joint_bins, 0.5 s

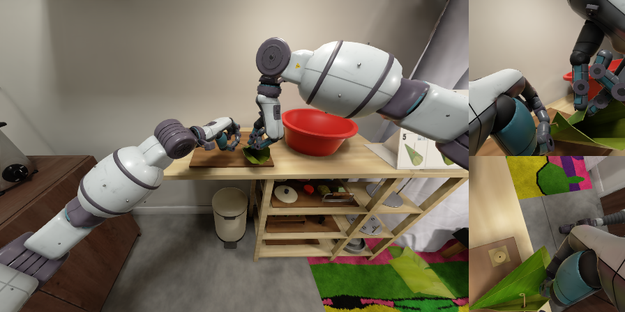R joints 129 37 -78 99 -75 101 25, 735 -64 123, 33 48 -81, -70 -45 -56, 0, tips 22 51 152, 25 66 154, 9 56 78. L joints 83 37 -42 117 40 -51 42, 789 -9 91, 33 -52 -78, -78 31 -54, 0, tips 24 -50 133, 28 -66 136, 9 -56 80. Torso joints 277. Base. Head 0 36. Camera 266 0 403, 81 0 -58, 0 -100 0

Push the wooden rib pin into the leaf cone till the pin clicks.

128 128 128 128 128 128 128 0 128 128 128 128 128 128 128 128 128 128 127 128 128 127 128 128 0 128 128 128 128 127 129 128 128 128 128 128 128 128 128 128
